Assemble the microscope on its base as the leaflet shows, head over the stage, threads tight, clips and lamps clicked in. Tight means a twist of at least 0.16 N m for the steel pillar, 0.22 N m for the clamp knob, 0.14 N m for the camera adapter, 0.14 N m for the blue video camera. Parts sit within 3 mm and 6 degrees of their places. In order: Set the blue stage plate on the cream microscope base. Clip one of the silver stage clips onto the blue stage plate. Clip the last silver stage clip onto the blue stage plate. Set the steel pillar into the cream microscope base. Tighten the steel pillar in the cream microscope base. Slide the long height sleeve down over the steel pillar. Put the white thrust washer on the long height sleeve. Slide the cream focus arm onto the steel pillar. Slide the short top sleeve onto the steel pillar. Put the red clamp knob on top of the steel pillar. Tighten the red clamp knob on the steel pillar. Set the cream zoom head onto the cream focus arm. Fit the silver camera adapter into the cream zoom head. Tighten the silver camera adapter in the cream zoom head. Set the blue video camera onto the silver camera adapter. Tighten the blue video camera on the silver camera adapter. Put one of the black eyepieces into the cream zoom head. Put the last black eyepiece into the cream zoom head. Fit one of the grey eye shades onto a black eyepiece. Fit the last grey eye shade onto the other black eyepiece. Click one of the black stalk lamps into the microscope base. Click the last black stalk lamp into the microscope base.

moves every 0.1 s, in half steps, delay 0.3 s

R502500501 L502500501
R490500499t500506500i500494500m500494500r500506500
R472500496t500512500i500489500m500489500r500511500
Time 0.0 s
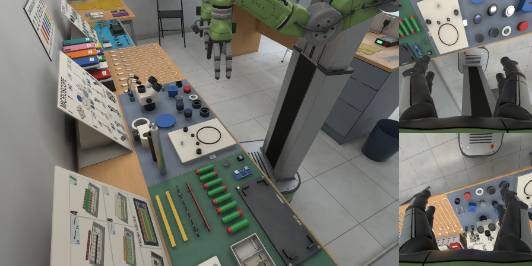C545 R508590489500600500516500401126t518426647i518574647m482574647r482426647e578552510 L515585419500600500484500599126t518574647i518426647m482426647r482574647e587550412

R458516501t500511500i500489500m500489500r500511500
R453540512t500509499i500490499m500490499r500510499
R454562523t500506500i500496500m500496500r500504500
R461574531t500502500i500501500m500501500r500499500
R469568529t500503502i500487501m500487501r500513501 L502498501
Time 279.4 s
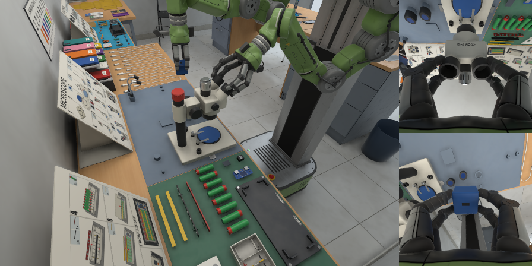C545 R482594440500600501479499598042t519472646i518529646m482529646r482471646e543552484 L519593401431564467543500409075t519546646i518455646m482456646r482545646e622602428

R540442417500488500500e500460443 Li510539491m510538490r510461491
R542440418497488501500e505452447 Li510539492m510538490r510461491e500502500
R545440417497488501500e508446449 Li510539492m510538490r510461491e500502500
R548446419498490499500 Li510539492m510538490r510461491
R549452422500490500500 Li510539492m510538490r510461491
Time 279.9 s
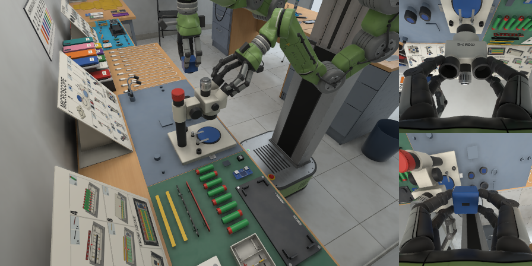C545 R491580417500600501468499595042t519472646i518529646m482529646r482471646e544541470 L519593401431564467542500409075t519546646i518455646m482456646r482545646e622602428

R543468435499490502500 Li510539492m510538490r510461491
R536484449497492501500 Li510539492m510538490r510461491
R523504470497494501500 Li510539492m510538490r510461491
R509516489 Li510539492m510538490r510461491
R503518502 Li510539492m510538490r510461491
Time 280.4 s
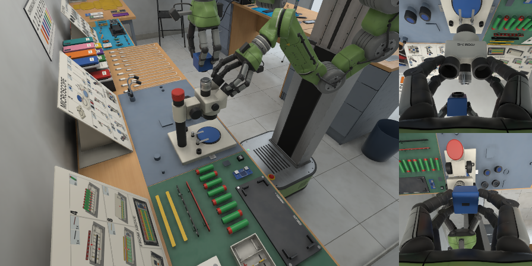C545 R503568397500600501459499591042t519472646i518529646m482529646r482471646e547527456 L519593401431564468542500409075t519546646i518455646m482456646r482545646e622602428

R502508504 Li510539492m510538490r510461491
Li510539492m510538490r510461491
R502500504 Li510539491m510538490r510461491
Li510539492m510538490r510461491
Li510539492m510538490r510461491
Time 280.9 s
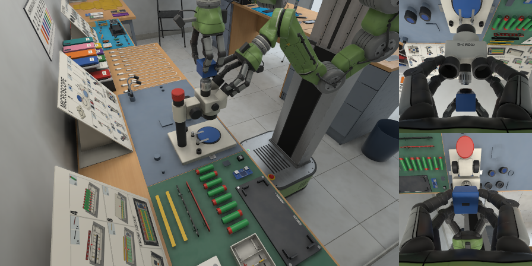C545 R505571393500600500457500590042t519472646i518529646m482529646r482471646e548529454 L519593401431564467542500409075t519546646i518455646m482456646r482545646e622602428

Li510539492m510538490r510461491
Li510539492m510538490r510461491
Li510539492m510538490r510461491
Li510539492m510538490r510461491
Li510539492m510538490r510461491
R501498506 Li510539492m510538490r510461491
Li510539492m510538490r510461491
Li510539492m510538490r510461491
Li510539492m510538490r510461491
Li510539492m510538490r510461491
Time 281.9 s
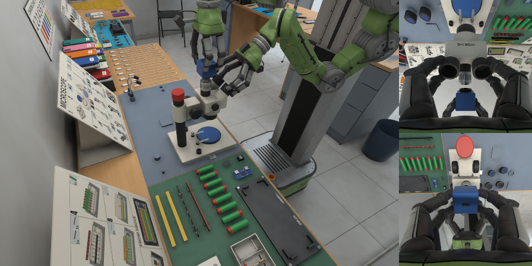C545 R505572394500600500457500590042t519472646i518529646m482529646r482471646e548530454 L519593401431564468542500409075t519546646i518455646m482456646r482545646e622602428

R504498505 Li510539492m510538490r510461491
R503504507 Li510539492m510538490r510461491
R503512507 Li510539492m510538490r510461491
R501512506498500499500 Li510539492m510538490r510461491
R502508504 Li510539492m510538490r510461491
R501506503 Li510539492m510538490r510461491
R502506504 Li510539492m510538490r510461491
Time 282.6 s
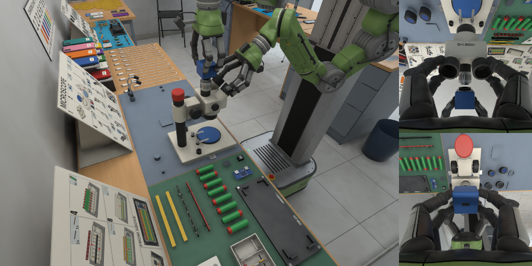C545 R505573394500600500457500590042t519472646i518529646m482529646r482471646e548531455 L519593401431564468542500409075t519546646i518455646m482456646r482545646e622602428

R502504504 Li510539492m510538490r510461491
Li510539492m510538490r510461491
Li510539492m510538490r510461491
Rm500468489 Li510539492m510538490r510461491
R502500504500514500500 Li510539492m510538490r510461491
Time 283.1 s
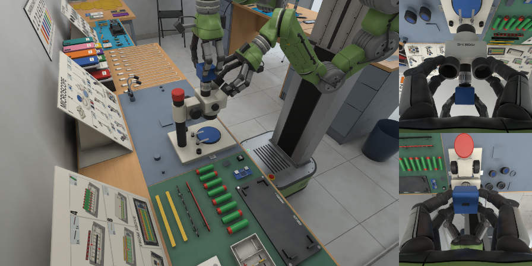C545 R504575394500600499457501590042t519472646i518529646m482529646r482471646e548534455 L519593401431564468542500409075t519546646i518455646m482456646r482545646e622602428

R504500505501556498500 Li510539492m510538490r510461491
R504502505501594498500 Li510539492m510538490r510461491
R502502504500610500500e498508496 Li510539491m510538490r510461491
R504502505500614500500e500500500 Li510539492m510538490r510461491e496504500
R504502505501616498500e498498499 Li510539492m510538490r510461491
R504502505501616498500e498502496 Li510539492m510538490r510461491
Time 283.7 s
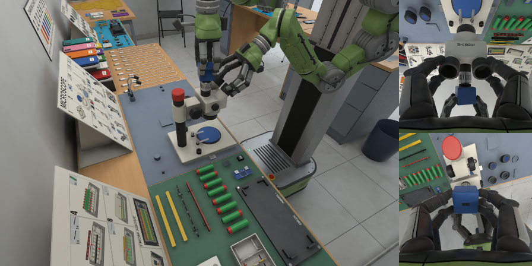C545 R504575394500600499492501600042t519472646i518529646m482529646r482471646e548536454 L519593401431564468542500409075t519546646i518455646m482456646r482545646e622602428

R502502504501616498500e498500499 Li510539492m510538490r510461491
R504502505500614500500e498500499 Li510539492m510538490r510461491
R504502505501614498500e498500499 Li510539492m510538490r510461491
R505502503501614498500e498498499 Li510539492m510538490r510461491
R503502502501614498500e498500499 Li510539492m510538490r510461491
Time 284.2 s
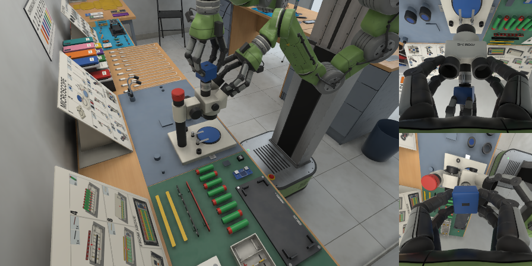C545 R504575394500600499583501556042t519472646i518529646m482529646r482471646e548536454 L519593401431564468542500409075t519546646i518455646m482456646r482545646e621602428

R505502503500614500500e498500499 Li510539492m510538490r510461491
R504502505500616500500e498502499 Li510539492m510538490r510461491
R502502504498614499500e498500499 Li510539492m510538490r510461491
R503502502499614497500e496500500 Li510539492m510538490r510461491
R502502504501614498500e497500498 Li510539492m510538490r510461491
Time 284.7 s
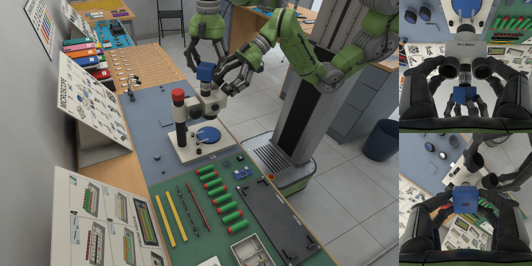C545 R504575394499600500590501457042t519472646i518529646m482529646r482471646e548535454 L519593401431564468542500409075t519546646i518455646m482456646r482545646e621602428

R502502504500616500500e498500499 Li510539492m510538490r510461491
R503502502500614500500e498502499 Li510539492m510538490r510461491
R502502504500614500500e497502501 Li510539492m510538490r510461491
R502500504500614500500e497502501 Li510539492m510538490r510461491
R502500504500614500500e497504501 Li510539492m510538490r510461491
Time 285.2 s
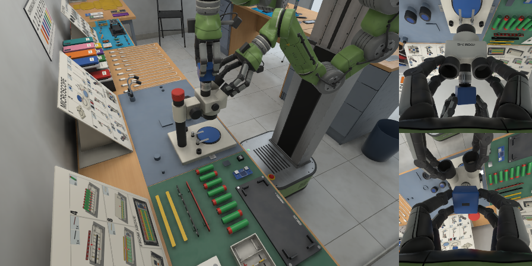C545 R504575394500600500507501400042t519472646i518529646m482529646r482472646e548535454 L519593401431564468542500409075t519546646i518455646m482456646r482545646e621602428

R502500504498614499500e497504501 Li510539492m510538490r510461491
R502500504498614499500 Li510539492m510538490r510461491
R502500504500602500500 Li510539492m510538490r510461491
R502496504500560500500 Li510539492m510538490r510461491
R502492504 Li510539492m510538490r510461491
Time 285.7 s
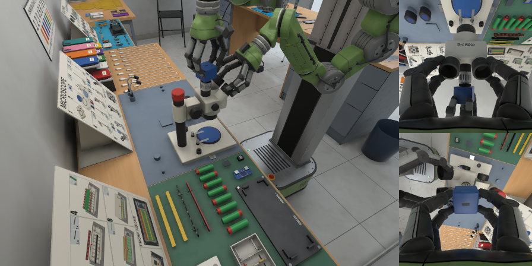C545 R505575394500600500417500444042t519472646i518529646m482529646r482472646e548535454 L519593401431564468542500409075t519546646i518455646m482456646r482545646e621602428

Li510539492m510538490r510461491
Li510539492m510538490r510461491
Li510539492m510538490r510461491
Li510539492m510538490r510461491
Rt500515495i500478493m500478493r500522493 Li510539492m510538490r510461491
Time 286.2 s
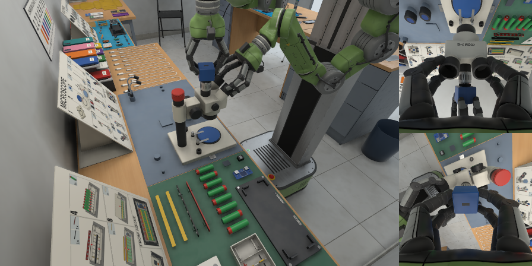C545 R505575394500600500401500488042t519472646i518529646m482529646r482471646e547538454 L519593401431564468542500409075t519546646i518455646m482456646r482545646e621602428

Rt500504499i500494499m500495499r500505499 Li510539492m510538490r510461491
Rt500499500i500501500m500501500r500499500 Li510539492m510538490r510461491
Rt500499500i500501500m500501500r500499500 Li510539492m510538490r510461491
Rt500499500i500501500m500501500r500499500 Li510539492m510538490r510461491
Rt500498500i500502500m500502500r500498500 Li510539492m510538490r510461491
Rt500493500i500507500m500507500r500493500 Li510539492m510538490r510461491
Rt500489500i500510500m500510500r500489500 Li510539492m510538490r510461491
Ri500508500r500491500 Li510539492m510538490r510461491
Rr500495500 Li510539492m510538490r510461491
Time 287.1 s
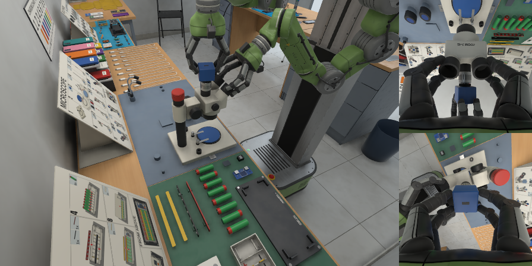C545 R505574394500600500401500488048t519469646i518532647m482532647r482468647e547537454 L519593401431564468542500409075t519546646i518455646m482456646r482545646e621602428

Li510539492m510538490r510461491
Li510539492m510538490r510461491
R502498504500486500500 Li510539492m510538490r510461491
R502500504500444500500e502482504 Li510539492m510538490r510461491e498502499
R502500504500404500500 Li510539492m510538490r510461491
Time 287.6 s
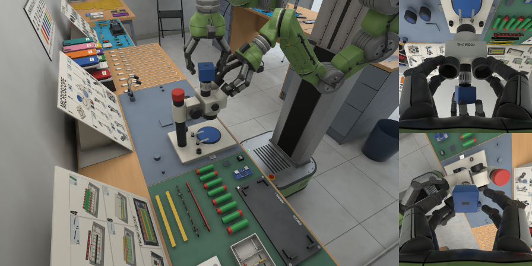C545 R505574394500600500401500488067t519458646i518542647m482542647r482458647e547537454 L519593401431564468542500409075t519546646i518455646m482456646r482545646e621602428

R502500504500386500500 Li510539492m510538490r510461491
R502500504500384500500 Li510539492m510538490r510461491
R503498502499384502500e501488503 Li510539492m510538490r510461491
R503498502499384502500e500498500 Li510539492m510538490r510461491
R502500504500384500500e498502499 Li510539492m510538490r510461491
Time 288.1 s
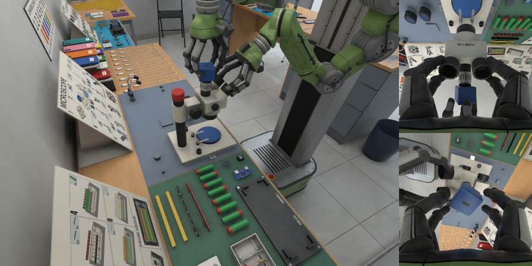C545 R505575394501600501432501427068t519458646i518542647m482542647r482458647e548533455 L519593401431564468542500409075t519546646i518455646m482456646r482545646e621603428

R502500504500384500500e497502498 Li510539492m510538490r510461491
R502500504500384500500e498502499 Li510539492m510538490r510461491
R502500504500384500500e498500499 Li510539492m510538490r510461491
R502498504500384500500e498500499 Li510539492m510538490r510461491
R502498504500384500500e498500499 Li510539492m510538490r510461491
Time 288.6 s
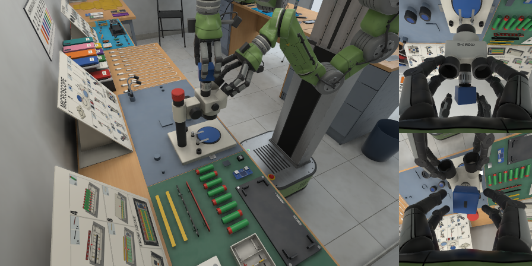C545 R505575394500600500532500405068t519458646i518542647m482542647r482458647e548532455 L519593401431564468542500409075t519546646i518455646m482456646r482545646e621603428

R502498504500384500500e498500499 Li510539492m510538490r510461491
R501498503500384500500e498500499 Li510539492m510538490r510461491
R501498503499384502500e498500499 Li510539492m510538490r510461491
R502498504499382502500e500500500 Li510539492m510538490r510461491
R502500504500384500500e498500499 Li510539492m510538490r510461491
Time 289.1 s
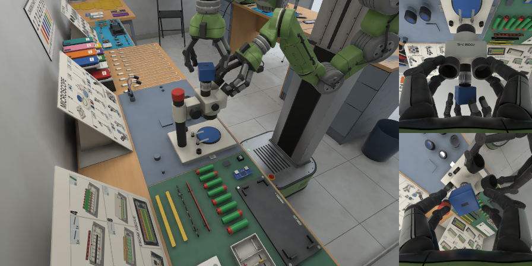C545 R505575394500600500598500482068t519458646i518542647m482542647r482458647e548532455 L519593401431564468542500409075t519546646i518455646m482456646r482545646e621603428

R502500504500384500500e497500498 Li510539492m510538490r510461491
R502498504500384500500e498500499 Li510539492m510538490r510461491
R502498504500384500500e498502499 Li510539492m510538490r510461491
R502498504499384502500e498500499 Li510539492m510538490r510461491
R502498504499398502500t500504500i500496500m500496500r500504500e497500501 Li510539492m510538490r510461491
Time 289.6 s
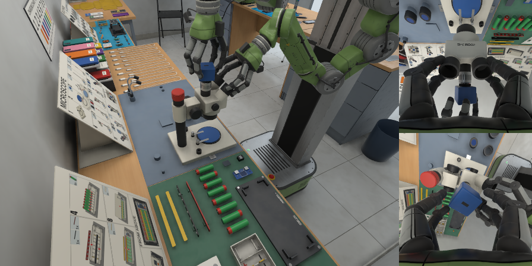C545 R505575394500600500563500578068t519458646i518542647m482542647r482458647e548532455 L519593401431564468542500409075t519546646i518455646m482456646r482545646e621603428

R502498504500440500500t500505500i500495500m500495500r500505500 Li510539492m510538490r510461491
R502500504500480500500t500505500i500495500m500495500r500505500 Li510539492m510538490r510461491
Rt500505500i500495500m500495500r500505500 Li510539492m510538490r510461491
Rt500505500i500495500m500495500r500505500 Li510539492m510538490r510461491
Rt500505500i500495500m500495500r500505500 Li510539492m510538490r510461491
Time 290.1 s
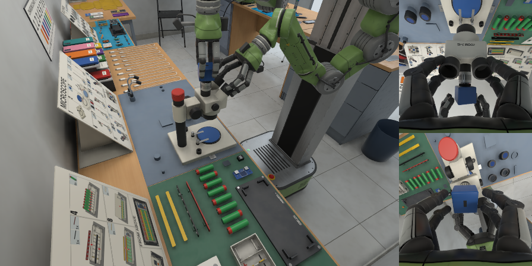C545 R505575394500600500488500599060t519462646i518538647m482538647r482462647e549532455 L519593401431564468542500409075t519546646i518455646m482456646r482545646e621603428

Rt500505500i500495500m500495500r500505500 Li510539492m510538490r510461491
Rt500505500i500495500m500495500r500505500 Li510539492m510538490r510461491
Rt500499500i500495500m500495500r500505500 Li510539492m510538490r510461491
Rt500499500i500499500m500499500r500499500 Li510539492m510538490r510461491
Rt500507499i500490498m500490498r500510498 Li510539492m510538490r510461491
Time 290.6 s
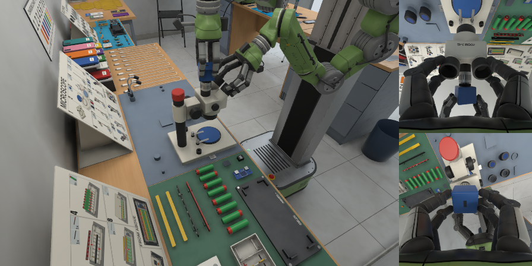C545 R505575394500600500488500599047t519469646i518531647m482531647r482468647e549532455 L519593401431564468542500409075t519546646i518455646m482456646r482545646e621603428

Rt500517496i500477493m500477493r500524493 Li510539492m510538490r510461491
Rt500525492i500467487m500467487r500535487 Li510539492m510538490r510461491
Ri500467487m500467487 Li510539492m510538490r510461491
R502498504500514500500 Li510539492m510538490r510461491
R502498504500558500500 Li510539492m510538490r510461491
R502498504500600500500 Li510539492m510538490r510461491
R502498504500616500500 Li510539492m510538490r510461491
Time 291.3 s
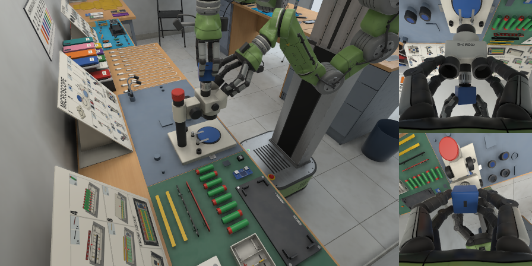C545 R505575394500600500488500599042t519471646i518529646m482528646r482470646e549532455 L519593401431564468542500409075t519546646i518455646m482456646r482545646e621603428

R502498504500620500500e495508497 Li510539492m510538490r510461491
R502500504500620500500e498498499 Li510539492m510538490r510461491
R502500504500620500500e497498498 Li510539492m510538490r510461491
R501500506500620500500e497500498 Li510539492m510538490r510461491
R501500506500620500500e498498499 Li510539492m510538490r510461491
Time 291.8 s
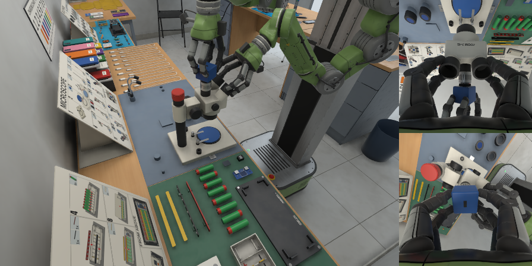C545 R505575394500600500565500576042t519471646i518528646m482528646r482470646e548536454 L519593401431564468542500409075t519546646i518455646m482456646r482545646e621603428

R502500504500620500500e498498499 Li510539492m510538490r510461491
R502500504500620500500e497500498 Li510539492m510538490r510461491
R503500507500620500500e497500498 Li510539492m510538490r510461491
R503500507500620500500e496500500 Li510539492m510538490r510461491
R502500504498620499500e496498500 Li510539492m510538490r510461491
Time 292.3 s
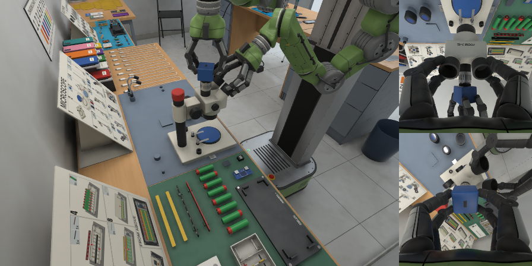C545 R505575394499600500597501476042t519471646i518528646m482528646r482470646e548536454 L519593401431564468542500409075t519546646i518455646m482456646r482545646e621603428

R502500504498620499500e494498499 Li510539491m510538490r510461491
R504500505501620498500e495498497 Li510539491m510538490r510461491
R504498505501620498500e498498499 Li510539492m510538490r510461491
R504500505500620500500e497500498 Li510539492m510538490r510461491
R504500505500620500500e500500500 Li510539492m510538490r510461491
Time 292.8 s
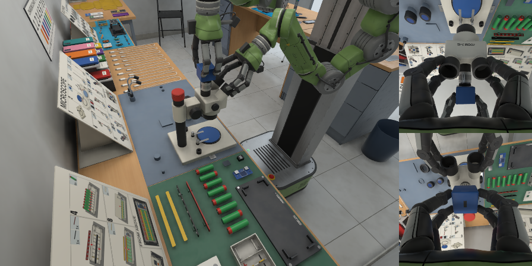C545 R504575394500600500523500403042t518471646i518529646m482528646r482471646e548536454 L519593401431564468542500409075t519546646i518455646m482456646r482545646e621603428

R505498503500622500500 Li510539492m510538490r510461491
R505498503500620500500t500515495i500478493m500478493r500522493e495512497 Li510539491m510538490r510461491
R505498503498620499500t500504499i500494499m500494499r500506499 Li510539491m510538490r510461491
R505498503498604499500t500499500i500501500m500501500r500499500 Li510539492m510538490r510461491
R504500505500560500500t500499500i500501500m500501500r500499500 Li510539492m510538490r510461491
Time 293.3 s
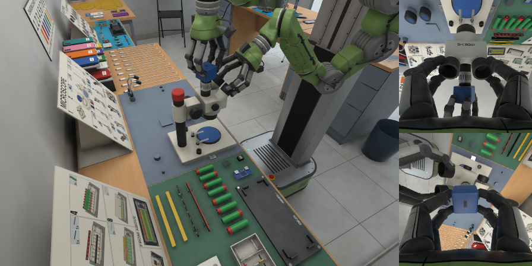C545 R504575394500600500423500436042t519471646i518529646m482528646r482471646e548536454 L519593401431564468542500409075t519546646i518455646m482456646r482545646e621603428

R502500504500520500500t500498500i500501500m500501500r500498500 Li510539492m510538490r510461491
Rt500498500i500501500m500501500r500498500 Li510539491m510538490r510461491
Rt500493500i500507500m500507500r500494500 Li510539491m510538490r510461491
Rt500490500i500511500m500513500r500490500 Li510539492m510538490r510461491
Ri500509500m500510500 Li510539492m510538490r510461491
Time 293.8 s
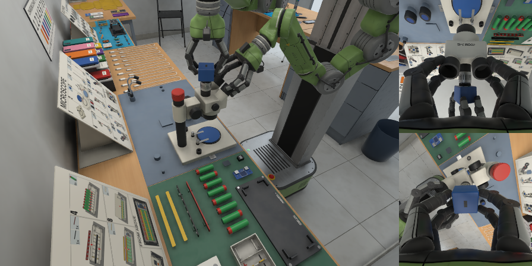C545 R505575394500600500400500502047t519469646i518531647m482531647r482469647e547540453 L519593401431564467542500409075t519546646i518455646m482456646r482545646e621603428

Rm500505500 Li510539492m510538490r510461491
Li510539491m510538490r510461491
R502498504500486500500 Li510539491m510538490r510461491
R502498504500444500500 Li510539492m510538490r510461491
R502496504500404500500 Li510539492m510538490r510461491
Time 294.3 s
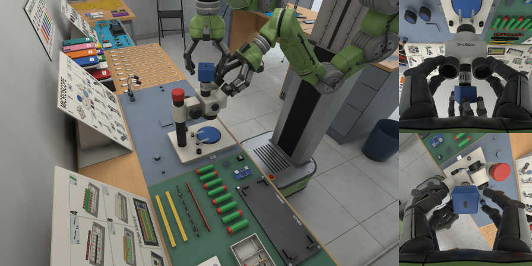C545 R504576394500600500400500502067t519458646i518541647m482542647r482459647e547540453 L519593401431564467542500409075t519546646i518455646m482456646r482545646e621603428

R502496504500386500500e504472505 Li510539492m510538490r510461491e498502499
R502498504500384500500 Li510539491m510538490r510461491
R502498504500384500500 Li510539491m510538490r510461491
R503498502500384500500 Li510539492m510538490r510461491
R503496502500384500500e501486503 Li510539492m510538490r510461491
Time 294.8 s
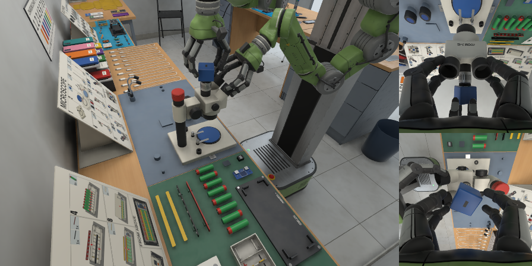C545 R504575394500600500416500446068t519458646i518542647m482542647r482458647e548536454 L519593401431564467542500409075t519546646i518455646m482456646r482545646e621603428

R502498504500384500500e500496500 Li510539492m510538490r510461491
R502498504500384500500e498502499 Li510539491m510538490r510461491
R502498504500384500500e498502499 Li510539491m510538490r510461491
R502498504500384500500e498502499 Li510539492m510538490r510461491
R502500504500382500500e498502499 Li510539492m510538490r510461491
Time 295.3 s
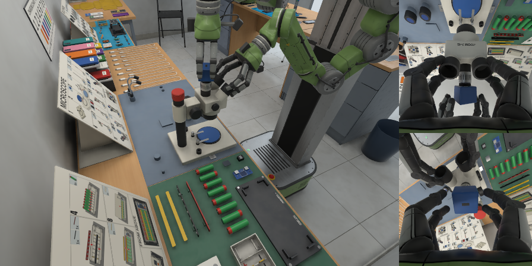C545 R505575394500600500507500400068t519458646i518542647m482542647r482458647e548532455 L519593401431564467542500409075t519546646i518455646m482456646r482545646e621603428

R502500504500384500500 Li510539492m510538490r510461491
R502498504500384500500e499496502 Li510539491m510538490r510461491
R502496504499384502500e498502499 Li510539491m510538490r510461491e503496499
R502498504500384500500e498506499 Li510539492m510538490r510461491
R502498504500384500500e497502498 Li510539492m510538490r510461491
